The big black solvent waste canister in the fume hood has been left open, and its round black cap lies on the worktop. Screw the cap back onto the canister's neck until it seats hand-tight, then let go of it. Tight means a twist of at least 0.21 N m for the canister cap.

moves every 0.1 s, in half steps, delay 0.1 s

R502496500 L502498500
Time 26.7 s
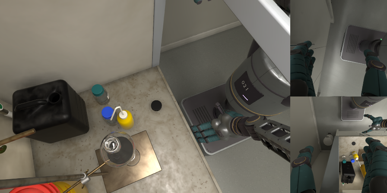C568 R536592399500600500536500407202t500381732i537616735m500616735r463616735e640504442 L589749310482594528583500555201t500619732i537384735m500384735r463384735e603566240

L498488516505502503500t500494500i500506500m500506500r500506500
L492474541515502506500t500489500i500511500m500511500r500511500
R504498499 L485462566524504510500t500489500i500511500m500511500r500511500
L481456582530506514500t500491499i500511499m500511499r500511499
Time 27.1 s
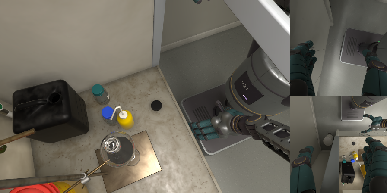C568 R536592399500600500536500407202t500381732i537616735m500616735r463616735e640504442 L588745317479591536584498554187t500609732i537394735m500394735r463394735e607568234

L478452589533506517500t500493500i500511500m500511500r500511500
L477448593535506517500t500494500i500511500m500511500r500511500
L477448593537506518500t500494500i500512500m500512500r500512500
L477450591537506518500t500493500i500511500m500511500r500511500
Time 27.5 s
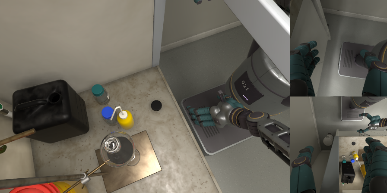C568 R536592399500600500536500407202t500381732i537616735m500616735r463616735e640504442 L582736337473579555587496549166t500602733i537407735m500407735r463407735e616579222

L477450591537506518500t500492500i500511500m500511500r500511500
L477450593539506518500t500491499i500512500m500512500r500512500
L478452589537504518500t500491499i500512500m500512500r500512500
L480456581535504515500t500491499i500512500m500512500r500512500
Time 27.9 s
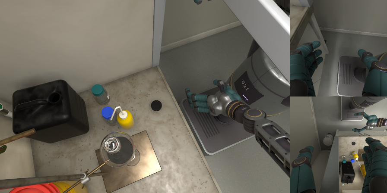C568 R536592398500600500536500407202t500381732i537616735m500616735r463616735e640504442 L577726356469562572590494543141t500592732i537422735m500422735r463422735e623601210

L485466558526502511500t500490500i500512500m500512500r500512500
L493482527515500508500t500490500i500512500m500512500r500512500
Lt500489500i500512500m500512500r500512500
Lt500488500i500512500m500512500r500512500
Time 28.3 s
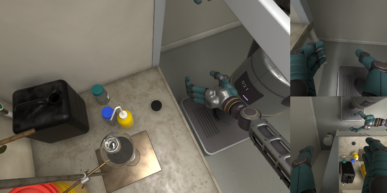C568 R536592399500600500536500407202t500381732i537616735m500616735r463616735e640504442 L575721364468553579591494541117t500581732i537436735m500436735r463436735e628614207

Lt500488500i500512500m500512500r500512500
Lt500489500i500512500m500512500r500512500
Lt500488500i500512500m500512500r500512500
L503496503t500488500i500505500m500505500r500505500
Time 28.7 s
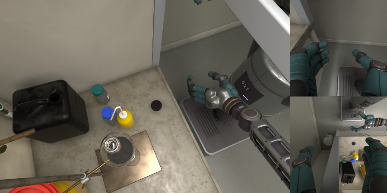C568 R536592399500600500536500407202t500381732i537616735m500616735r463616735e640504442 L575721364467552579591494542089t500568732i537450735m500450735r463450735e629616206

Lt500488500i500505500m500505500r500505500
Lt500488500i500503500m500503500r500503500
Lt500488500
Lt500499500i500501500m500501500r500501500
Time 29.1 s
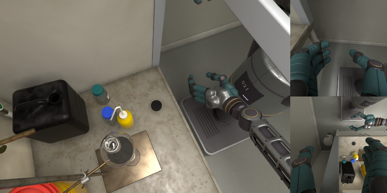C568 R536592399500600500536500407202t500381732i537616735m500616735r463616735e640504442 L575721364467552579591494542071t500554732i537455735m500455735r463455735e629616206

Lt500493499i500505499m500505499r500505499
L501496502t500496500i500501500m500501500r500501500
L501490504502502500500t500495500
L498482510505502503500t500498500i500499500m500499500r500499500
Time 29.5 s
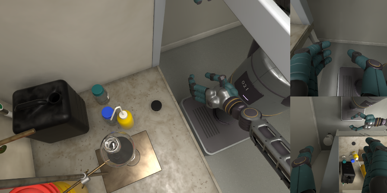C568 R536592399500600500536500407202t500381732i537616735m500616735r463616735e640504442 L575721365467551579591494541064t500549732i537457734m500457734r463457734e629616206

L495476513507504504500t500498500i500499500m500499500r500499500
L493470519509506506500t500498500e505516497
L491464518509506506500e506516500
L491460520508508508500e517526492
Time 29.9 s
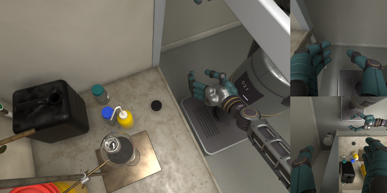C568 R536592399500600500536500407202t500381732i537616735m500616735r463616735e640504442 L574715368469546583593495538063t500548732i537456734m500456734r463456734e630618205

R504496501 L489458518510508509500e520534493
L490460516510510509500e523540491
L488456514510510511500
L485462509505510512500
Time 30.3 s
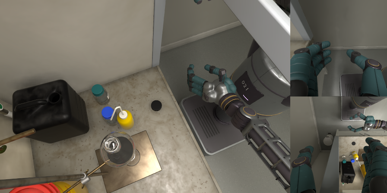C568 R537592399500600500536500407202t500381732i537616735m500616735r463616735e640504442 L571707372472540588595499530062t500547732i537456734m500456734r463456734e634623204

L481466501503508513500
L474472496501506513500e533554492
L470478488499504512500e537558491
L462484478495500513500e539556491
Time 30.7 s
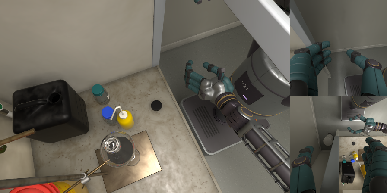C568 R537592399500600500536500407202t500381732i537616735m500616735r463616735e640504442 L566701371474538589597507525062t500547732i537456734m500456734r463456734e639630202

L456490468491498512500e536552495
L448494460489494512500e536550495
L440498452487492511500e532542496
L434498444487488511500e532540498
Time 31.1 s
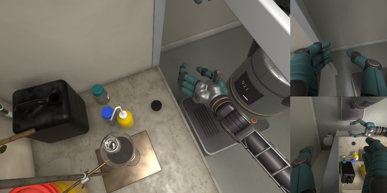C568 R537592399500600500536500407202t500381732i537616735m500616735r463616735e640504442 L555700363469543585595516526062t500547732i537456734m500456734r463456734e646640201

L431498437485484511500e529534499
L428500432485480511500e527532501
L427496428485478509500e527528499
L430494425485478509500e527528499
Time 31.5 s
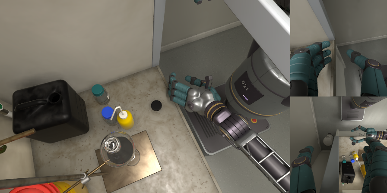C568 R537592399500600500536500407202t500381732i537616735m500616735r463616735e640504442 L540701349457549576590525535062t500547732i537456734m500456734r463456734e651646201

L435494424488478507500e525528500
L441492430490478508500e522528501
L450490436490480506500e520526501
L460490445492482506500
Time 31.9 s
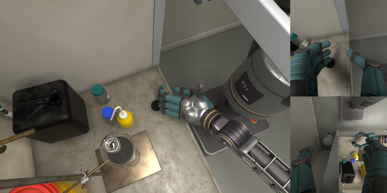C568 R537592399500600500536500407202t500381732i537616735m500616735r463616735e640504442 L527700333445552565584532545062t500547732i537456734m500456734r463456734e656650201

L469492457495486505500
L481494470495488505500
L490494483
hold
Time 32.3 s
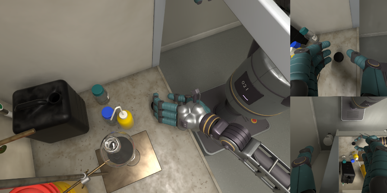C568 R537592399500600500536500407202t500381732i537616735m500616735r463616735e640504442 L521699325439553559579535550062t500547732i537456734m500456734r463456734e658652201

hold
hold
hold
L488514507
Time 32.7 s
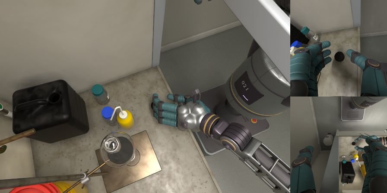C568 R537592399500600500536500407202t500381732i537616735m500616735r463616735e640504442 L521699325439553559579536550062t500547732i537456734m500456734r463456734e658652201

L474534514
L467550516
L472550514
L485544509
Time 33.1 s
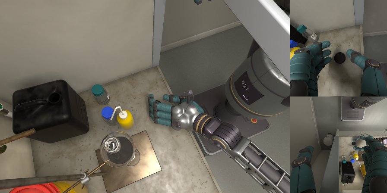C568 R536592399500600500536500407202t500381732i537616735m500616735r463616735e640504442 L515708328439553559579535550062t500547732i537456734m500456734r463456734e652658204

L495534503
L502518500
hold
hold
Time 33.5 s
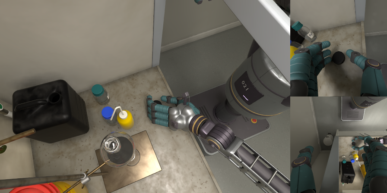C568 R537592399500600500536500407202t500381732i537616735m500616735r463616735e640504442 L515713329439552559579535550060t500545731i537456734m500456734r463456734e652661206

Lt500503501
Lt500499501i500503500m500503500r500503500
Lt500493501i500508500m500508500r500508500
L500502498t500489501i500512500m500512500r500512500
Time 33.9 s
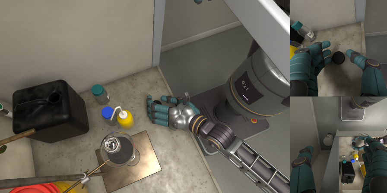C568 R537592399500600500536500407202t500381732i537616735m500616735r463616735e640504442 L515713329439553559579535550056t500544732i537459734m500459734r463459734e652661206

Lt500488500i500512500m500512500r500512500
Lt500498500i500501500m500501500r500501500
Lt500497498i500500499m500500499r500502499
Lt500495497i500500499m500500499r500503498
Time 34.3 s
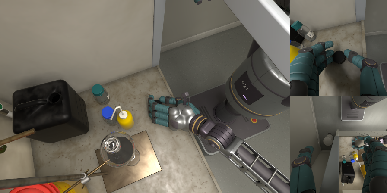C568 R537592399500600500536500407202t500381732i537616735m500616735r463616735e640504442 L515713328439553559579536550042t500536732i537466734m500466734r463464735e652661206

Lt500495498
L502500500t500495499i500502500m500502500r500506499
L502502500
Lr500505499
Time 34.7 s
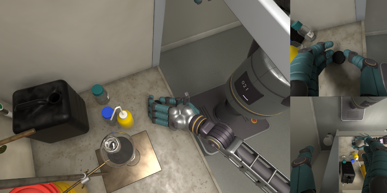C568 R537592399500600500536500407202t500381732i537616735m500616735r463616735e640504442 L515713328439553559579536550038t500534731i537468734m500468734r463464734e652662206

L500504500i500501500m500501500r500506499
L500504500
Li500501500m500501500
hold
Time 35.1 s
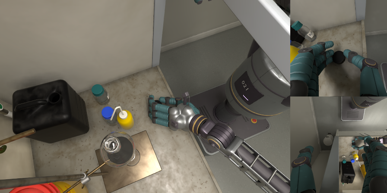C568 R537592399500600500536500407202t500381732i537616735m500616735r463616735e640504442 L515713328438553558579537550037t500534731i537469734m500469734r463464734e653662206

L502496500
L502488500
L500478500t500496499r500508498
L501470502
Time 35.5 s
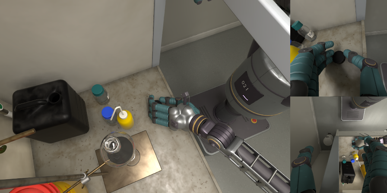C568 R536592399500600500536500407202t500381732i537616735m500616735r463616735e640504442 L514712328439553559579536550036t500534731i537470734m500470734r463464735e652661206

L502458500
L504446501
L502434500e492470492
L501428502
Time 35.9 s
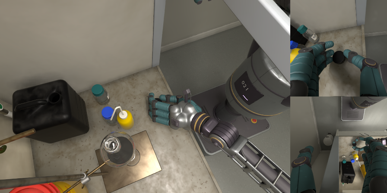C568 R537592399500600500536500407202t500381732i537616735m500616735r463616735e640504442 L515702328439553558579536550036t500534731i537470734m500470734r463464735e651655204

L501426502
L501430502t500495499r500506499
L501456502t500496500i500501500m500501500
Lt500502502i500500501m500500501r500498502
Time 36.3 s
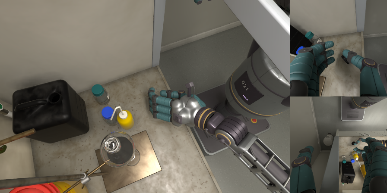C568 R537592399500600500536500407202t500381732i537616735m500616735r463616735e640504442 L514689328439554558579536550032t500530730i537470734m500470734r463470733e649647202

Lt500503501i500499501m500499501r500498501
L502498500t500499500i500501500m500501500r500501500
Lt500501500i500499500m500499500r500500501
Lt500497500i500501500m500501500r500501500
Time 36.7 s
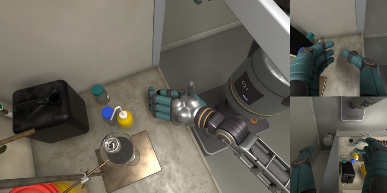C568 R537592399500600500536500407202t500381732i537616735m500616735r463616735e640504442 L514689328439553559579536550033t500531731i537470734m500470734r463470734e649647202

Lt500495499i500502499m500502499r500502499
Li500503499m500503499r500503499
Lt500503501i500501500m500501500r500501500
L504498501500498500500t500508501i500496501m500496501r500496501
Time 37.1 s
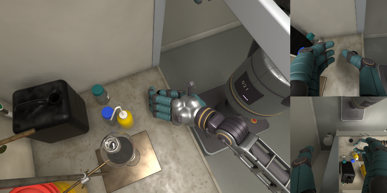C568 R537592399500600500536500407202t500381732i537616735m500616735r463616735e640504442 L514689329439553559579536550027t500527731i537471734m500471734r463471734e649647202

L511504507503490495500t500514501i500490501m500490501r500490501
L517510513506482491500t500517501i500485501m500485501r500485501
L522516520509474490500t500517500i500484500m500484500r500484500
L524518520511468488500
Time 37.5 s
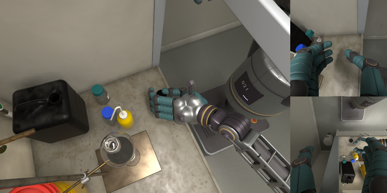C568 R537592399500600500536500407202t500381732i537616735m500616735r463616735e640504442 L517692330435554554575529560058t500544732i537458735m500458735r463458735e650657205

L525518523512466486500
L524518520512468486500
L524520520512468486500i500499500m500499500r500499500
L524520520512468486500t500501500e478552538
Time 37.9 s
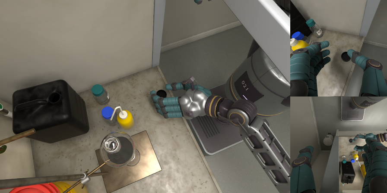C568 R537592399500600500536500407202t500381732i537616735m500616735r463616735e640504442 L521696334429556543560517578071t500551732i537452735m500452735r463452735e650676214

L525518523510468486500e463522526
L524518520510472486500e454498517
L520514519507476487500e452488511
L515510514506482491500e457480506
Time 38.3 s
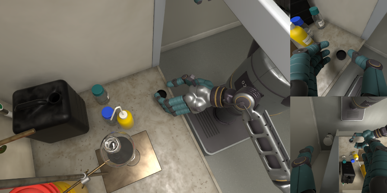C568 R537592399500600500536500407202t500381732i537616735m500616735r463616735e640504442 L526701338427560532544505590071t500551732i537452735m500452735r463452735e643679218

L508504508503490495500e473482501
Le488488499
hold
L502496499
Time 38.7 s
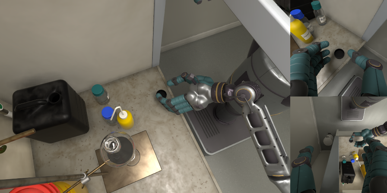C568 R537592399500600500536500407202t500381732i537616735m500616735r463616735e640504442 L526702339427561529539503592071t500551732i537452735m500452735r463452735e640677218

hold
hold
L502496499
hold
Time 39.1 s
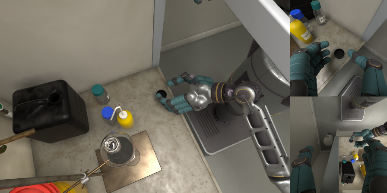C568 R537592399500600500536500407202t500381732i537616735m500616735r463616735e640504442 L526702338427561530540503592071t500551732i537452735m500452735r463452735e640677218

L502496499
hold
hold
Lt500498500i500497500m500497500r500497500
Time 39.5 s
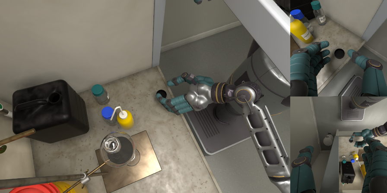C568 R537592399500600500536500407202t500381732i537616735m500616735r463616735e640504442 L527701338427561530540503592071t500551732i537452735m500452735r463452735e640677218

Li500494501m500495500r500494501
hold
Li500494501m500495500r500494501
Li500494500m500495500r500494500
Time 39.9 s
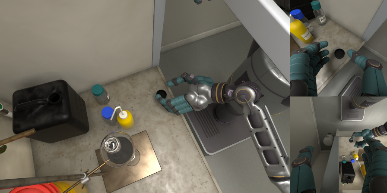C568 R537592399500600500536500407202t500381732i537616735m500616735r463616735e640504442 L527701338427561530540503592074t500550732i537446735m500447734r463446736e640677218

Li500494500r500494500
Li500494500r500494500
Li500494500r500494500
Li500494500r500494500
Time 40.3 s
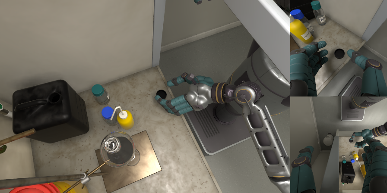C568 R537592399500600500536500407202t500381732i537616735m500616735r463616735e640504442 L527701338427561530540503592078t500550732i537439735m500443734r463439736e640677218

Li500494500r500494500
Li500494500r500494500
Li500494500r500494500
Li500494500r500494500
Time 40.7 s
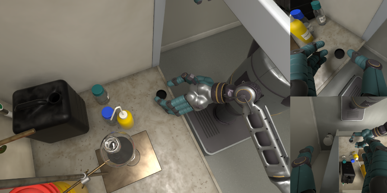C568 R537592399500600500536500407202t500381732i537616735m500616735r463616735e640504442 L527701338427561530540503592078t500550732i537432735m500443734r463432736e640677218

L502498500i500484499r500484499
L500502502i500484499r500484499
L495508503i500484499r500484499
L493510502i500484498r500484498
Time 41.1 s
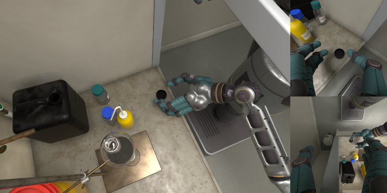C568 R537592399500600500536500407202t500381732i537616735m500616735r463616735e640504442 L526703339427561530540503592078t500549732i537415735m500443734r463415735e640677218

L495510503i500484497r500484497
L497510505i500484497r500484497
L497510505i500485496r500485496
L495510505i500485496r500485496
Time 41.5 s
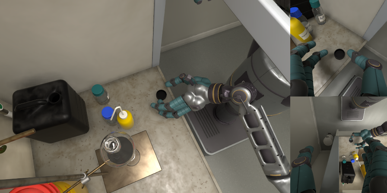C568 R537592399500600500536500407202t500381732i537616735m500616735r463616735e640504442 L524705339427561529540503592077t500549732i537397732m500443734r463397732e639679219

L493510504i500485495r500485495
L493510502i500485495r500485495
L495508503i500485494r500485494
L500504502i500486494r500486494
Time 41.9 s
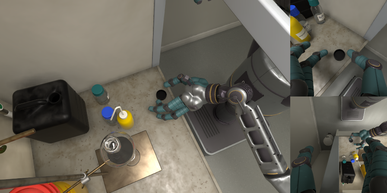C568 R536592399500600500536500407202t500381732i537616735m500616735r463616735e640504442 L523708340427561530540503592077t500549731i537378726m500443734r463378726e639680220

Li500489495r500489495
Li500492497r500492497
Li500495499r500495499
Li500496499r500496499
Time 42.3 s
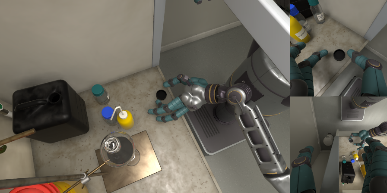C568 R537592399500600500536500407202t500381732i537616735m500616735r463616735e640504442 L523708340427561530540503592078t500550732i537366721m500443734r463366721e639680221

L500502500i500496499r500495499
L500508500502500499500i500495498r500495498
L500512500r500495498
L500512500i500496499r500495498
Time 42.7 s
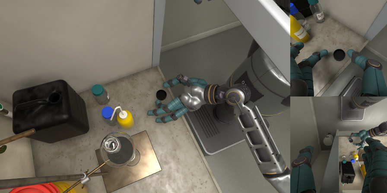C568 R536592399500600500536500407202t500381732i537616735m500616735r463616735e640504442 L522710340427562530540502592078t500550732i537361719m500443734r463361719e640681221

L500514500i500496499
L500514500i500496499r500496499
L502512500i500496498r500496498
L502510500i500495498r500496498
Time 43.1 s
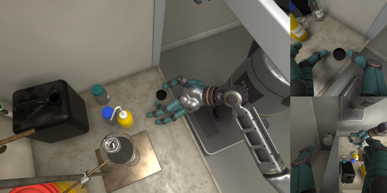C568 R536592399500600500536500407202t500381732i537616735m500616735r463616735e640504442 L522714340427562530540502592078t500550732i537356718m500443734r463355717e641683221

L504510501i500495498r500495498
L502510500i500496498r500497499
Li500496498r500497499
Li500495497r500496498
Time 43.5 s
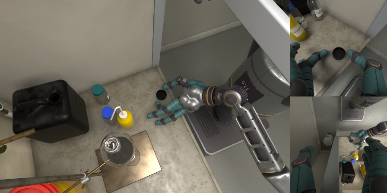C568 R537592399500600500536500407202t500381732i537616735m500616735r463616735e640504442 L522715341427561529540504592078t500550732i537351715m500443734r463352716e641684222

Li500496498
Li500496498r500495498
L503500497505500497500i500498499r500497498
L500496498502500492500i500498499r500496497e482474489
